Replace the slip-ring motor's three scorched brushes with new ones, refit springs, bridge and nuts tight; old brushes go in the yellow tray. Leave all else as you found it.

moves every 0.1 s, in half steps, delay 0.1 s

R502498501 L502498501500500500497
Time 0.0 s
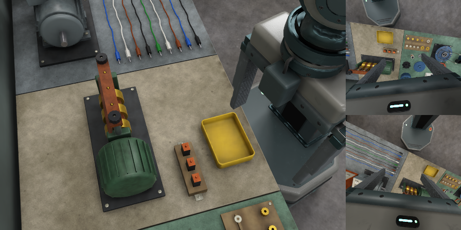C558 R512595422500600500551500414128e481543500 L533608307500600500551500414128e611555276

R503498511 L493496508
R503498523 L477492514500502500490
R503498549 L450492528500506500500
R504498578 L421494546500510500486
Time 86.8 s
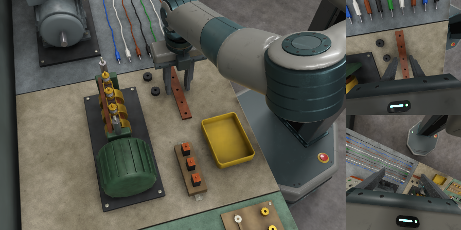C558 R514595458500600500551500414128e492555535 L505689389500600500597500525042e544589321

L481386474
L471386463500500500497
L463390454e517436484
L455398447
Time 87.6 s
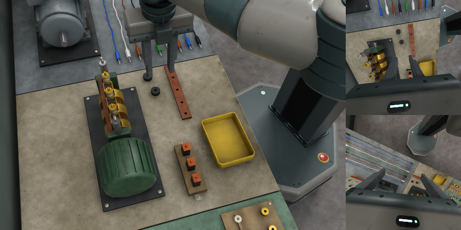C558 R514595459500600500551500414128e492554535 L492653375500600500597500525039e550569315

L430446415
L427460411
L427474411
L436490421
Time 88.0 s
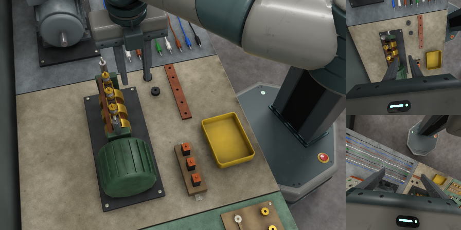C558 R514595458500600500551500414128e492554535 L478643359500600500597500525036e550567315

L451500442
L472504465
L489504484497500501500
hold
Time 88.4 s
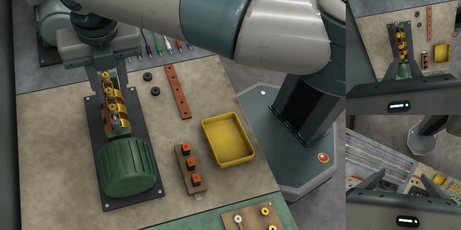C558 R514595458500600500551500414128e492554535 L469643349500600500597500525036e548569317

hold
L503498499
hold
L503502499500500500497
L503512499500500500497
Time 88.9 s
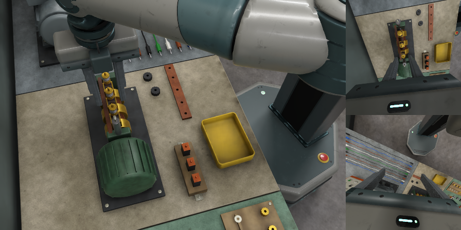C558 R514595458500600500551500414128e492554535 L469643349500600499597500525036e548569318

L502528501
L502544501
L503550502
L504548500
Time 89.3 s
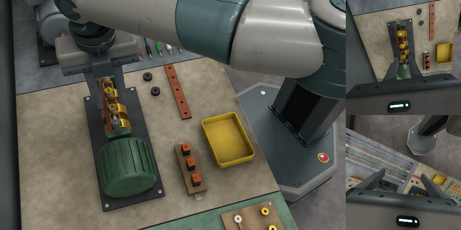C558 R514595459500600500551500414128e492554535 L469647349500600499597500525033e548572318

L503536499
L503524499
L503514499
hold
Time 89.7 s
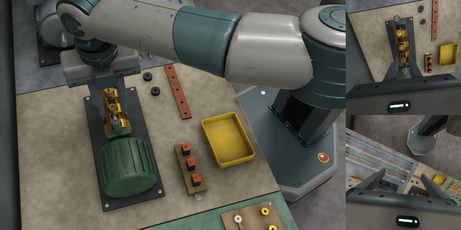C558 R514595458500600500551500414128e492554535 L469655349501600499597500525033e547576318

hold
hold
L503498499502500501490
hold
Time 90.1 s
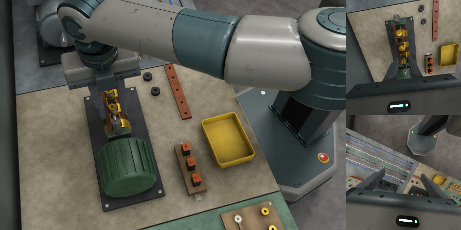C558 R514595458500600500551500414128e492554535 L469656349500600499597500525033e547577318

hold
hold
L504498500500500500477
hold
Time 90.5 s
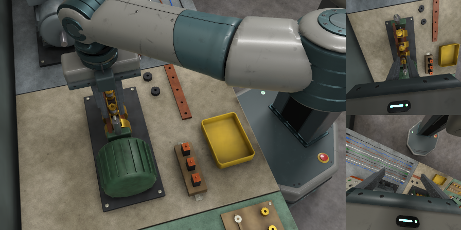C558 R514595458500600500551500414128e492554535 L469656349500600500597500525016e547577317

hold
hold
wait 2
L504482498
L507468500
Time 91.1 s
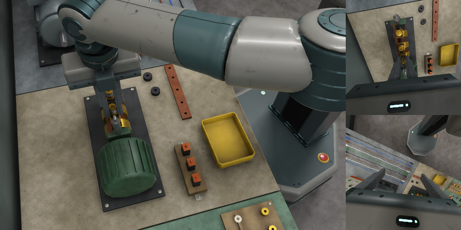C558 R514595458500600500551500414128e492554535 L469656349500600500597500525016e547576317

L521458504e509468494
L541462509e520466479
L572482516
L598508524
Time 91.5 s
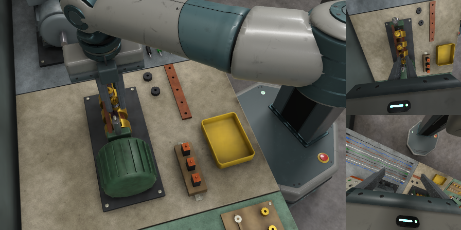C558 R514595459500600500551500414128e492554535 L471650350500600500597500525016e549572315

L608542526
L604568526
L585594521
L565612516
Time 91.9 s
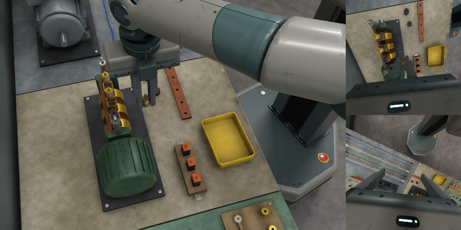C558 R514595458500600500551500414128e492554535 L488655354499600500597501525016e557571306

L545622511
L529620506
L519598504e492558505
L511570502
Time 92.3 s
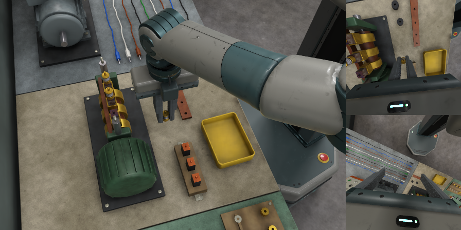C558 R514595458500600500551500414128e492554536 L497678356501600500597499525016e558585303

L504536500
hold
hold
hold
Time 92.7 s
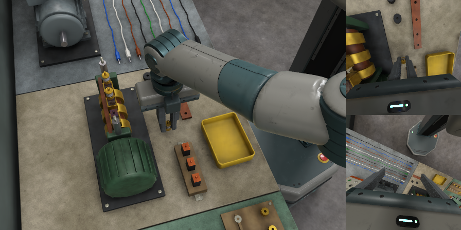C558 R514595458500600500551500414128e492554536 L498685357500600500597500526016e557588303

hold
hold
hold
L502498501
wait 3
L503506499
L503516499
L503526499
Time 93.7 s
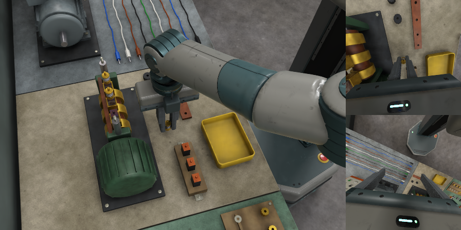C558 R514595458500600500551500414128e492554535 L498686357500600500597500525016e557589303

L500532500
L502526501
L503518499
hold
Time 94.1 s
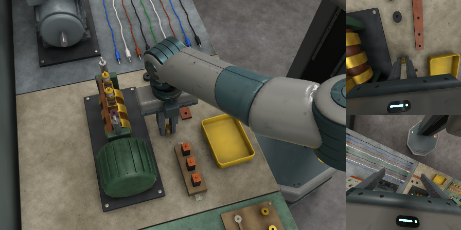C558 R514595458500600500551500414128e492554535 L498691357500600500597500525016e557591304

hold
hold
hold
L503500499500500500516
hold
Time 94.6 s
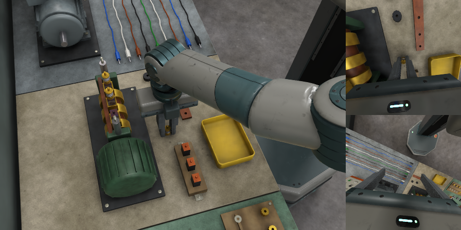C558 R514595459500600500551500414128e492554535 L498692357500600500597500525016e557592304

hold
hold
L503496499
L503484499
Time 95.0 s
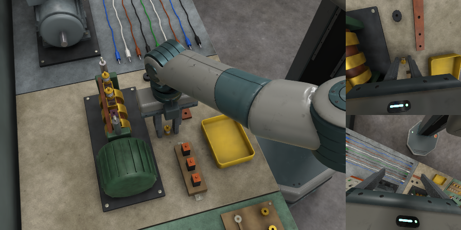C558 R514595458500600500551500414128e492554535 L498692357500600500597500525032e557592304

L503468499
L503440499
L500416500
L495394501
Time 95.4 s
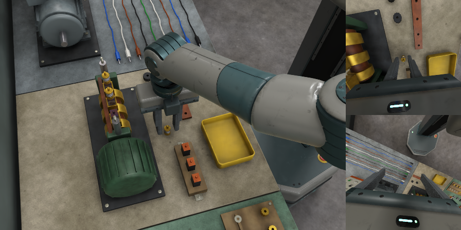C558 R514595458500600500551500414128e492554535 L497683357500600500597500526032e557587303

L487384502500500500503
L476380502e493428515
L464382502e489434522
L451388503
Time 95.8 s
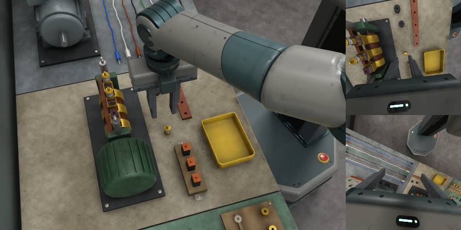C558 R514595458500600500551500414128e492554536 L493663357500600500597500526035e557575304

L440394506
L428404508
L418416508
L410438509
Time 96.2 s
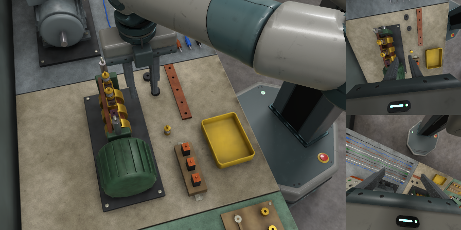C558 R514595458500600500551500414128e492554535 L483648358500600500597500526035e554569310

L410460509
L429486506
L451504503
L477510500
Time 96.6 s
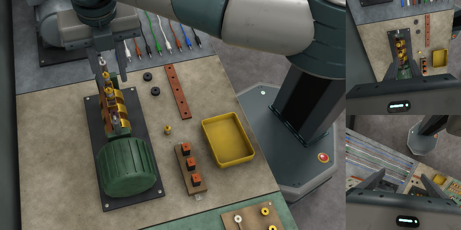C558 R514595459500600500551500414128e492554535 L468641360501600500597499526035e546568322

L492506498
hold
hold
hold
